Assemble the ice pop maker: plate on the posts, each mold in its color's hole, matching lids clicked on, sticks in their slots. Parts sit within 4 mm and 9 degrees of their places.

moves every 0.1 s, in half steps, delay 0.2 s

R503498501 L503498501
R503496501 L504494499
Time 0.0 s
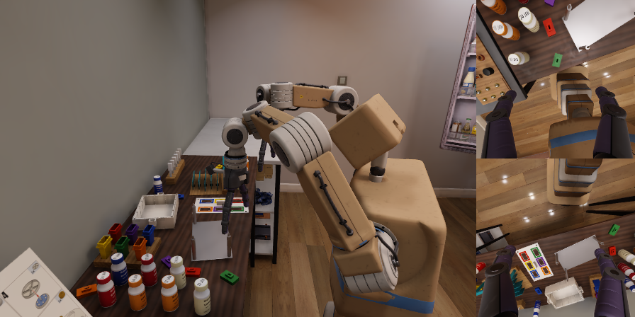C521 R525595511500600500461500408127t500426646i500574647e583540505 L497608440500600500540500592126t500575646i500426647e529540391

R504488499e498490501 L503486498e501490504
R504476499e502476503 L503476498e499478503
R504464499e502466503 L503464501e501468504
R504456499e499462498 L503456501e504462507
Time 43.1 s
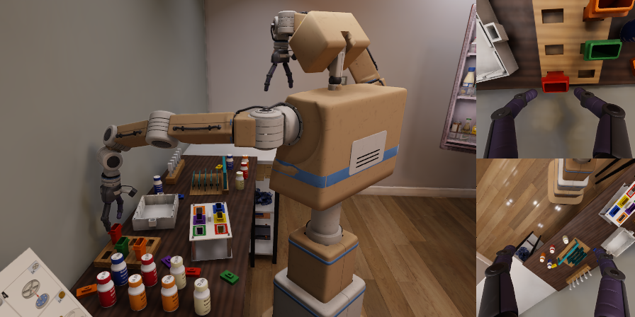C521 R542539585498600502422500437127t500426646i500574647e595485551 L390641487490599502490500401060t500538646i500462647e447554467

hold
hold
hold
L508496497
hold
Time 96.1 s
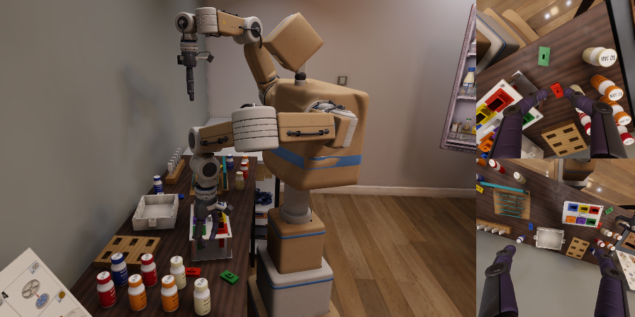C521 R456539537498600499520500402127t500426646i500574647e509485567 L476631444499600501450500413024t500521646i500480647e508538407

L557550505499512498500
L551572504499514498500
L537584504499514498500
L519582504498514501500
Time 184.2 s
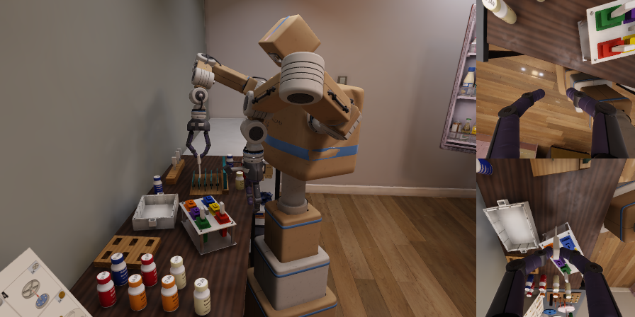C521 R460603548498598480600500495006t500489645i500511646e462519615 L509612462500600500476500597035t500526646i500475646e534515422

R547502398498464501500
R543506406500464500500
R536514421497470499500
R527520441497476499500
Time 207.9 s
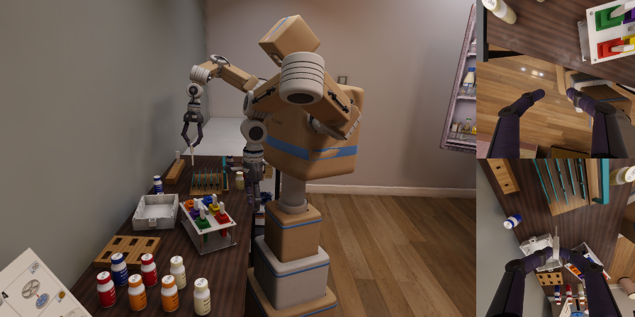C521 R448602584491598480596503473006t500489645i500511646e476522648 L509612462500600500476500597035t500526646i500475646e534515422

R543500392497462499500
R543498392497462499500e470482402
R541498393499464498500e477484397
R541500396499464498500e482492399
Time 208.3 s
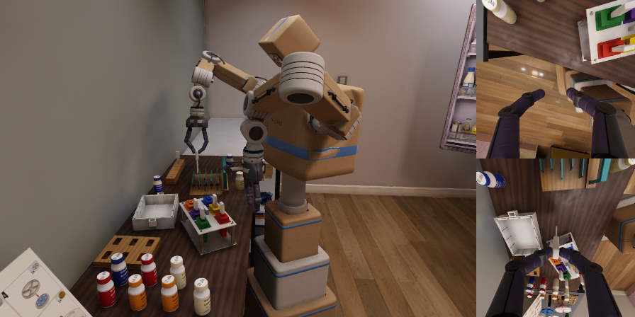C521 R456603561497598479600503500006t500489645i500511646e467518630 L509612462500600500476500597035t500526646i500475646e534515422

R538504399497464499500e487500402
R536508406497466499500e494504405
R532512418498472501500
R525516437498478501500
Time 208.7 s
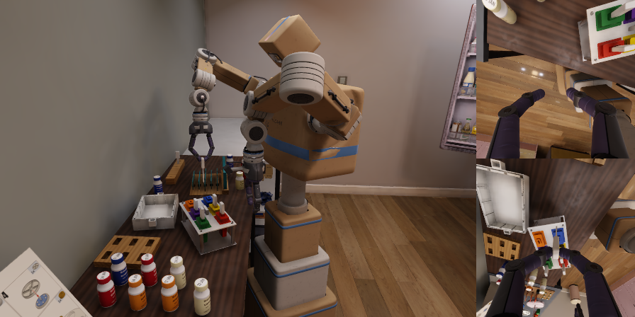C521 R464604539504598479597502526006t500489645i500511646e464515608 L509612462500600500476500597035t500526646i500475646e534515422

R517524457498482501500
R510530479497488499500
R506522494497494499500
R503508501498498501500
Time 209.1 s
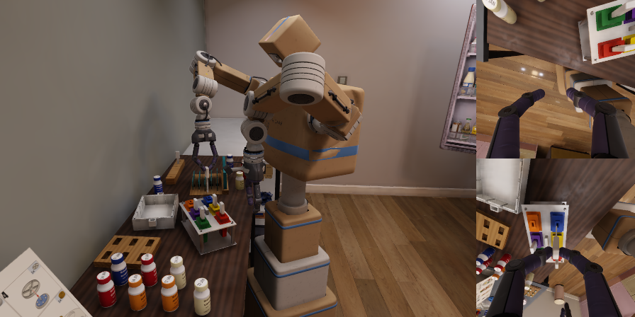C521 R469608526507598480591502541006t500489645i500511646e464517593 L509612461500600500476500597035t500526646i500475646e534515422

hold
hold
hold
hold
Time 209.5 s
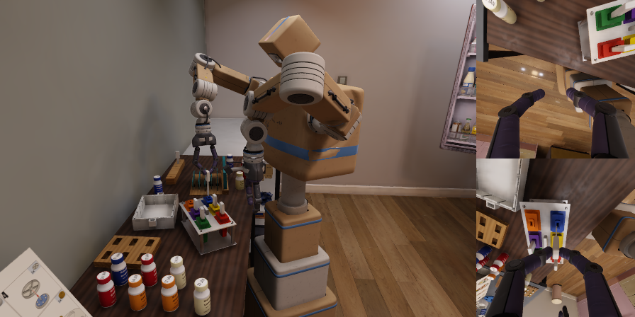C521 R469611526507598479590503543006t500489645i500511646e463519591 L509612462500600500476500597035t500526646i500475646e534515422

hold
R499498506
R500498507
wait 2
R501498502
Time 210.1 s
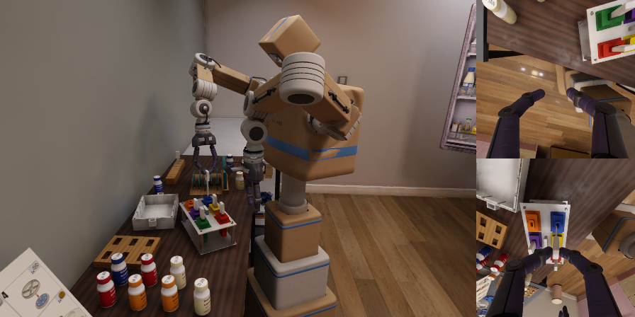C521 R469611526507598479590503542006t500489645i500511646e463519592 L509612462500600500476500597035t500526646i500475646e534515422

hold
R504502502500498500500
R505504504501498497500
R504504502
R502504503
R502508503
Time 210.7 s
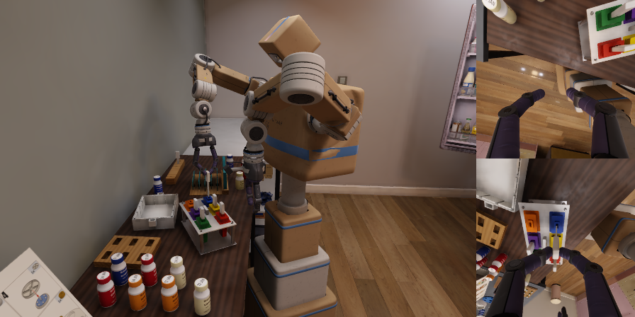C521 R469612526508597479590502543006t500489645i500511646e462520592 L509612462500600500476500597035t500526646i500475646e534515422

R502516503
R501530502
R501542502
R503550501
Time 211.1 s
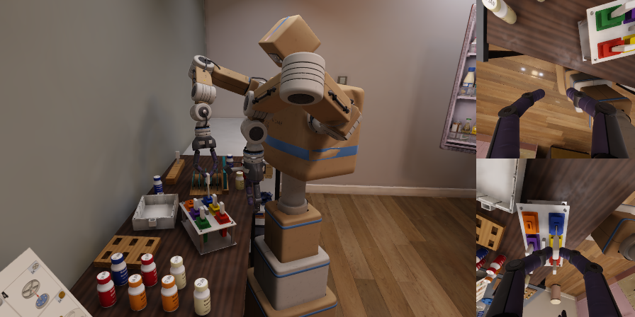C521 R469615526508597479590501543006t500489645i500511646e462522591 L509612462500600500476500597035t500526646i500475646e534515422

R504550502
R502542503
R502528503
R502516503
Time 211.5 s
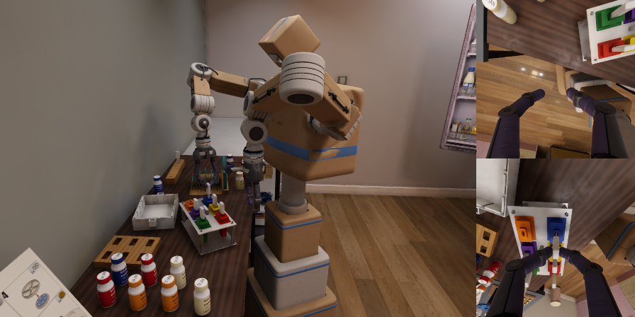C521 R469625526509597479590501543006t500489645i500511646e460529589 L509612462500600500476500597035t500526646i500475646e534515422

R501508502
R501502502
hold
hold
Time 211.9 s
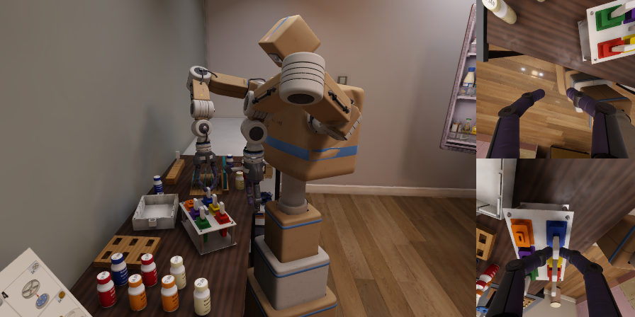C521 R469629526508597479590501543006t500489645i500511646e459532588 L509612462500600500476500597035t500526646i500475646e534515422

Rt500507497i500490496
R501496502t500501500i500499500
Rt500498500i500502500
R502494503t500496500i500503500
R502474503500502500500t500492500i500507500e506478501
R500454507500504500500t500492500i500507500
R496456519500510500500t500495500
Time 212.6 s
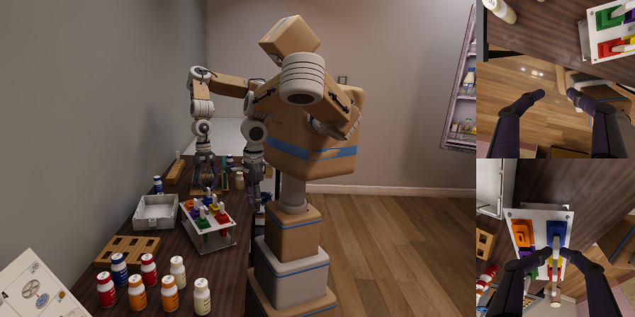C521 R469629526508597479590501543011t500486645i500514646e459532588 L509613462500600500476500597035t500526646i500475646e534515422

R490470538500516500500
R480482559500524500500
R473488578500530500500
R468492592500534500500
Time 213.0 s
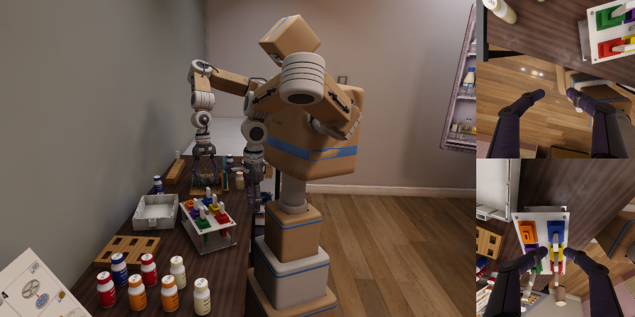C521 R468621530507597479593502537025t500479645i500520646e460526594 L509613461500600500476500597035t500526646i500475646e534515422

R467496597502536499500
R466500600502538499500e512500589
R465502598502538499500
R467500597500538500500
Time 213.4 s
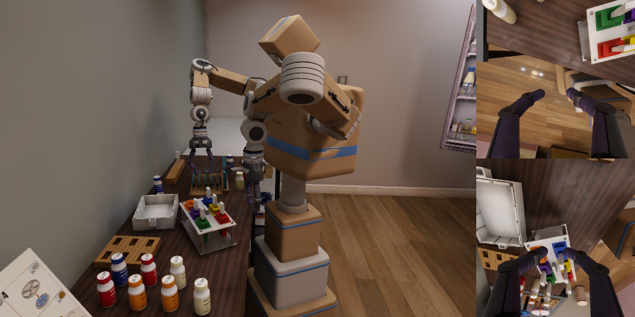C521 R461619548502597478599501513025t500479645i500520646e459526612 L509612462500600500476500597035t500526646i500475646e534515422

R467500597500538500500
R466502596503538501500e527528583
R466502596503538501500
R467502594502538499500
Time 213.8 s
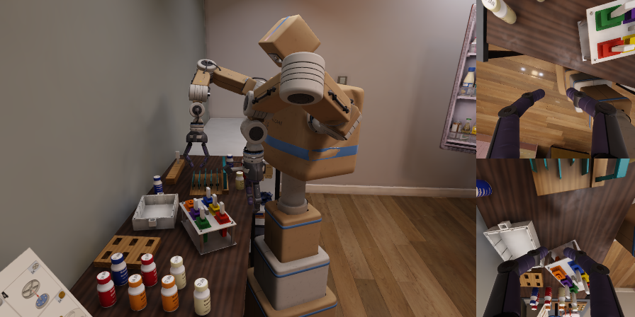C521 R453620569496597477599501485025t500479645i500520646e464527633 L509612462500600500476500597035t500526646i500475646e534515422

R468500596502538499500e539532568
R466500596503540501500
R467500597501540502500
R466502596501538502500
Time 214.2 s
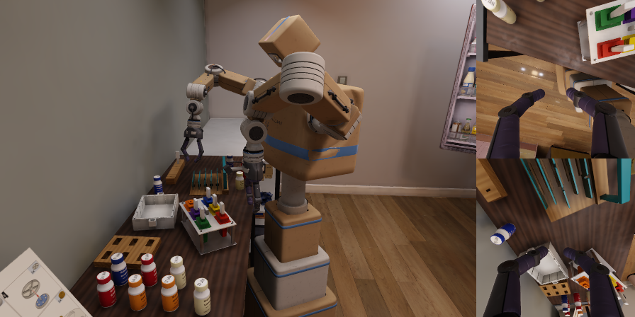C521 R445621589491597480591500458025t500479645i500520646e472534649 L509612462500600500476500597035t500526646i500475646e534515422

R466500596503538501500
R466500593502538499500
R464500594500538500500
R466500593501538502500
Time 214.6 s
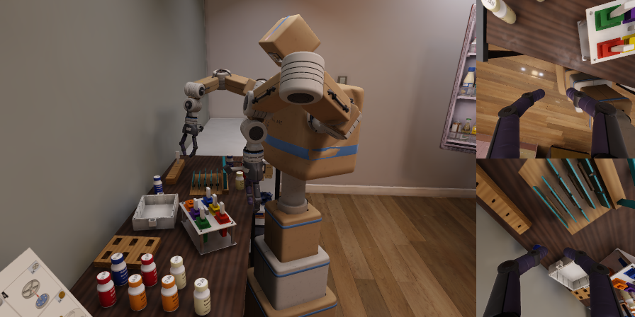C521 R437622610486598483575500434025t500479645i500520646e481540660 L509612462500600500476500597035t500526646i500475646e534515422

R466498596503540501500
R466498593503538501500
R465500591501538502500
R466502593501538502500
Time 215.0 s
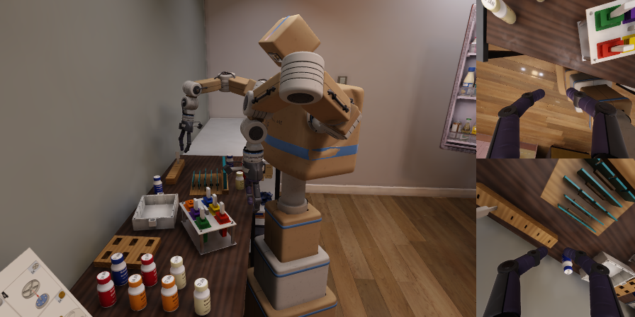C521 R428622631482598488554499416025t500479645i500520646e487543665 L509612462500600500476500597035t500526646i500475646e534515422

R466502593503538501500e489492491
R465506591503538501500e477494484
R464512587504538502500e472500480
R472524572503532501500e468506478
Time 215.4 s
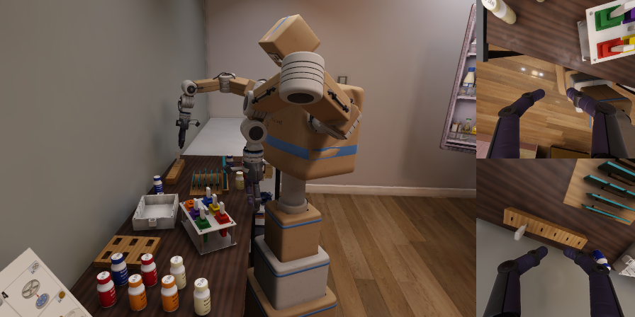C521 R421624651480598493529499404025t500479645i500520646e487544665 L509612462500600500476500597035t500526646i500475646e534515422

R479530555501528502500e469514475
R486536533501522502500e474520483
R496538515501516502500e484524487
R501524504
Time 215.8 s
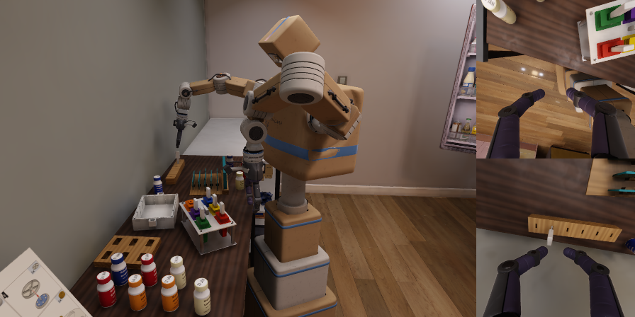C521 R414629667479598498505499400025t500479645i500520646e481545661 L509612462500600500476500597035t500526646i500475646e534515422

hold
R503496498501500502500
hold
hold
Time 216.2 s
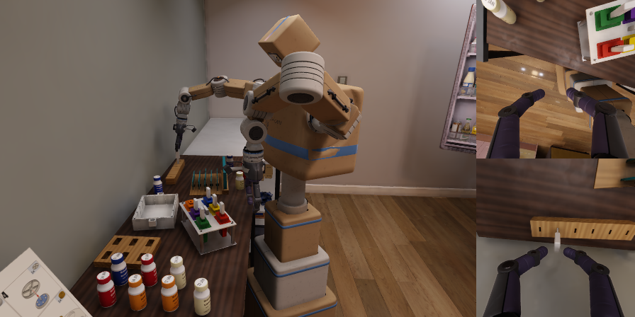C521 R413635669479598500498499400025t500479645i500520646e479548659 L509612462500600500476500597035t500526646i500475646e534515422

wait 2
R502496496
R504494495
R506494494
hold
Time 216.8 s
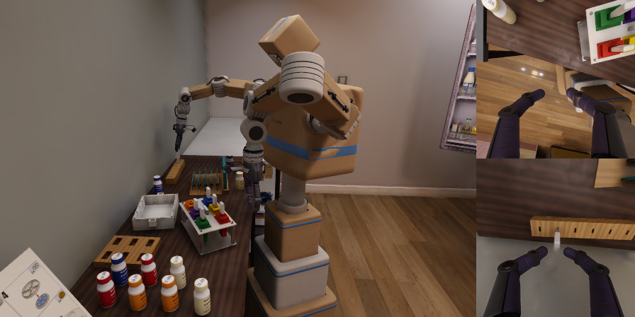C521 R413635669478598500498500400025t500479645i500520646e480548659 L509612462500600500476500597035t500526646i500475646e534515422

hold
hold
R502510499502502499500t500504500i500496500
R499524498503504501500
R499524498i500496500
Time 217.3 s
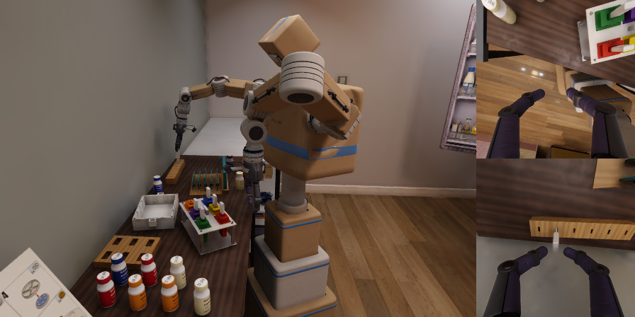C521 R413634668478598500498500400025t500479645i500520646e480548660 L509612462500600500476500597035t500526646i500475646e534515422

R502516499t500504500i500496500
Ri500496500
Rt500504500i500496500
Rt500504500i500496500
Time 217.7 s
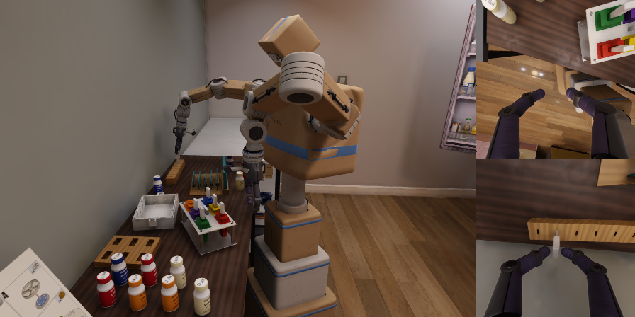C521 R413640669479598502496501400016t500484645i500516646e479550659 L509612462500600500476500597035t500526646i500475646e534515422

R503490498i500496500
R503464498t500501500i500497499
R503434498500498500500t500505498i500490496
R506410494500488500500t500510495i500484492
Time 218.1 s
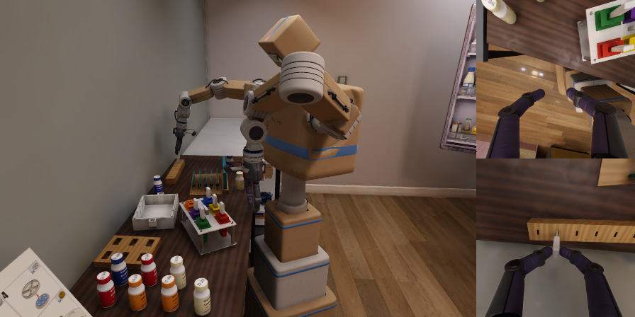C521 R413639669478598502496501400009t500488646i500513647e479550659 L509612462500600500476500597035t500526646i500475646e534515422

R507400488500476500500t500512494i500482491
R509398474500468500500t500512495i500482492
R514398457500464500500
R520412433501462497500
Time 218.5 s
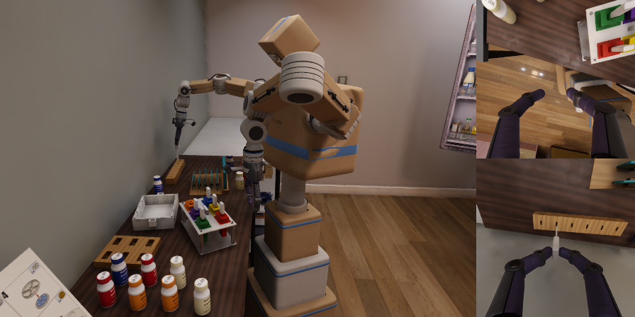C521 R413623668478597500505501400006t500489645i500511646e481544661 L509612462500600500476500597035t500526646i500475646e534515422

R525432416501462497500
R528456402502462499500
R531474392500460500500
R533488391499460498500e494484492
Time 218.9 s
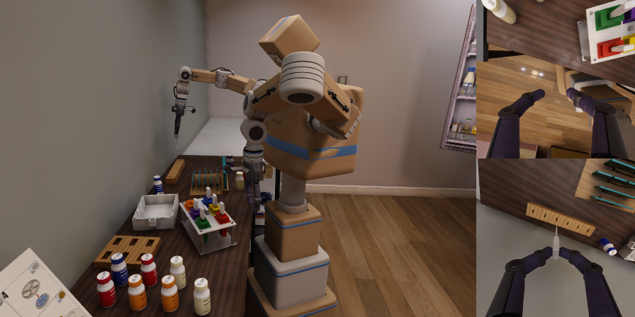C521 R416605655479598494531501405006t500489645i500511646e484538662 L509612462500600500476500597035t500526646i500475646e534515422

R532496389499462498500e488484486
R531498388499462498500e483484482
R532498387499460498500e476484475
R531498385497460499500e473482470
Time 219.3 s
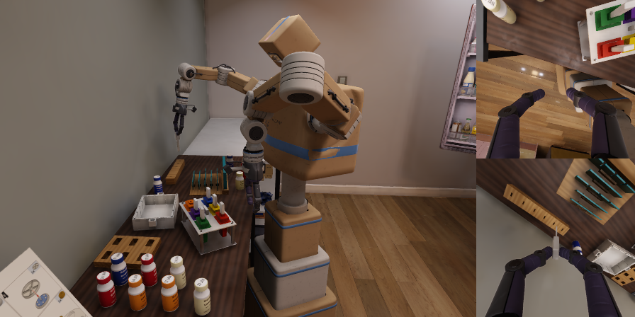C521 R422602633481598490556502417006t500489645i500511646e484534661 L509612462500600500476500597035t500526646i500475646e534515422

R531500385497460499500
R534498386497460499500
R534498386499460498500
R531500388499460498500
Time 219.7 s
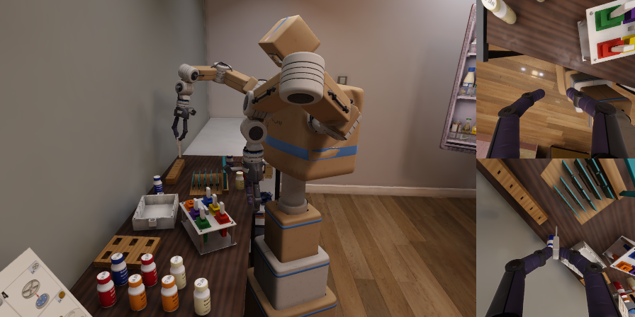C521 R428602610484598485577503436006t500489645i500511646e479531655 L509612462500600500476500597035t500526646i500475646e534515422

R531500388497460499500
R532498387497460499500e462478429
R532498387497462499500e464476421
R532498389499462498500
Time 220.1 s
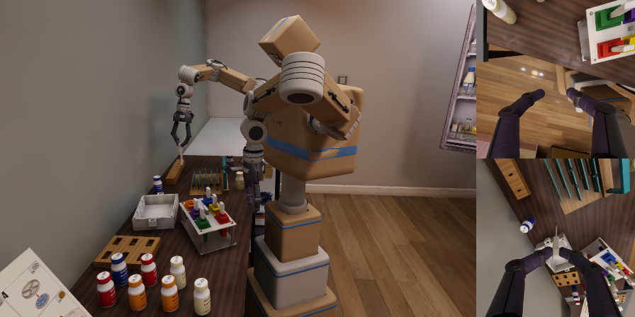C521 R434603586489598481592502461006t500489645i500511646e471527644 L509612462500600500476500597035t500526646i500475646e534515422

R532498389500462500500
R530498391498462501500
R531498388497460499500
R532498389497462499500
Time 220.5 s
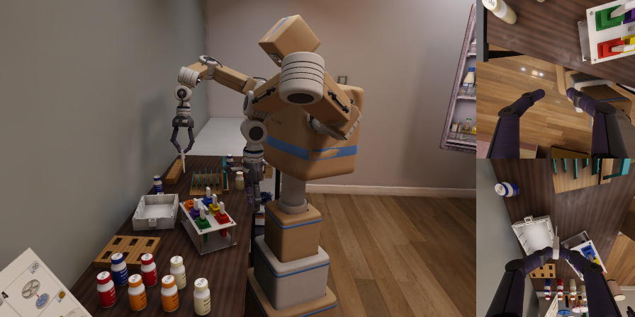C521 R441603563495598479599502487006t500489645i500511646e464522627 L509612462500600500476500597035t500526646i500475646e534515422

R530500391498462501500
R529504393498462501500e500498396
R526506403498466501500e508500401
R523512419498470501500
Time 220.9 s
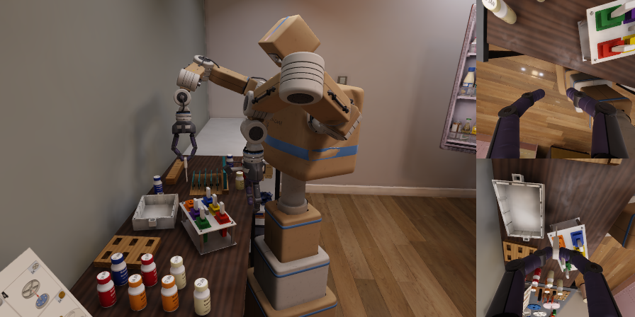C521 R447603539502598478599502516006t500489645i500511646e460522606 L509612462500600500476500597035t500526646i500475646e534515422

R518518437498476501500
R512526461498482501500
R507530481498488501500
R504520495
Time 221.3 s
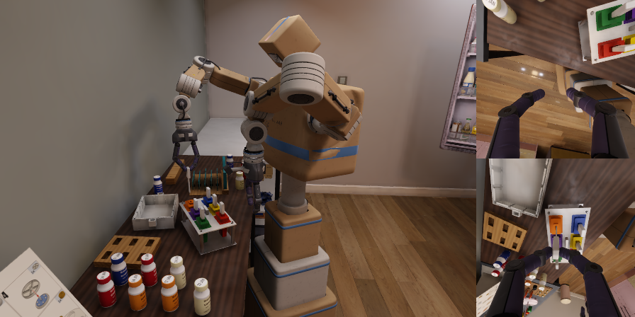C521 R452606521507598479593502538006t500489645i500511646e462523587 L509612461500600500476500597035t500526646i500475646e534515422

hold
hold
hold
hold
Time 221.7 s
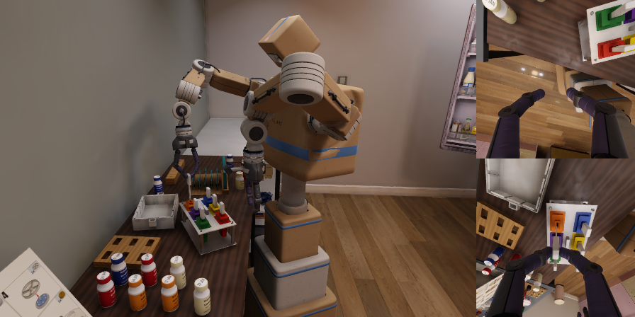C521 R452611518507598479590502543006t500489645i500511646e462525584 L509612462500600500476500597035t500526646i500475646e534515422

R502498503
R502498506
hold
R502498506
hold
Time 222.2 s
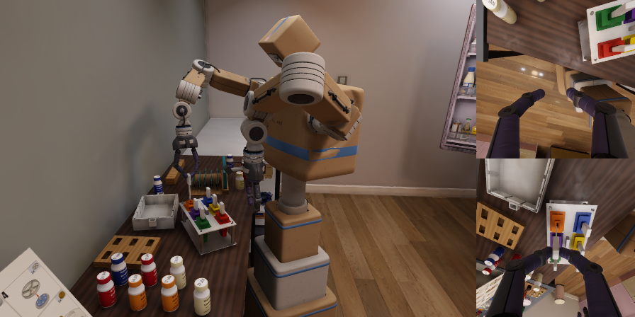C521 R452611518507598479590502543006t500489645i500511646e462525584 L509612462500600500476500597035t500526646i500475646e534515422

hold
R502504503500498500500
R502508503
R502512503
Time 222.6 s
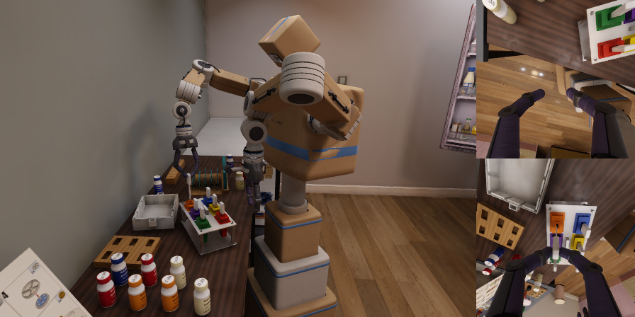C521 R452611518507598479590502543006t500489645i500511646e462525585 L509612462500600500476500597035t500526646i500475646e534515422

R502518503
R502532503
R502544503
R502550503
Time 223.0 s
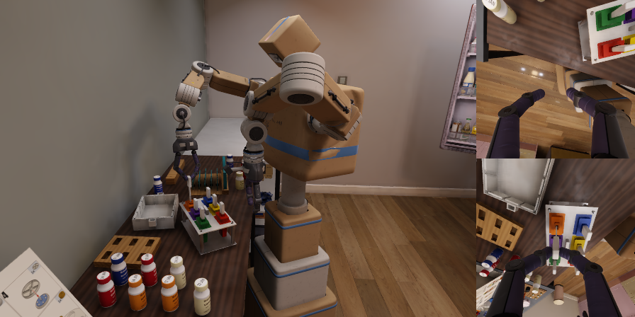C521 R452614519508598479590502544006t500489645i500511646e461527584 L509612462500600500476500597035t500526646i500475646e534515422

R502550503
R502540503
R502526503
R501514502
